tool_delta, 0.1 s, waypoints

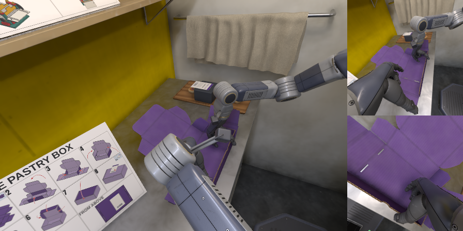R 139 602 557, 45 86 -25, -75 52 41, 48, tips 17 3 125, 15 88 126, 6 44 74, -10 40 66, -21 39 59. L 24 445 340, 33 94 7, 19 0 -98, 71, tips 15 12 123, 15 -105 123, 6 -43 75, -10 -40 66, -22 -39 60. Base. Camera 640, -7 61 79, 99 12 0

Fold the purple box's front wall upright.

R500507512502499500499t498505500i500501500m500500498r500500498l500500498 L498498501500500501501t500499500i500500500m500500500r500500500l500501500 B500500500
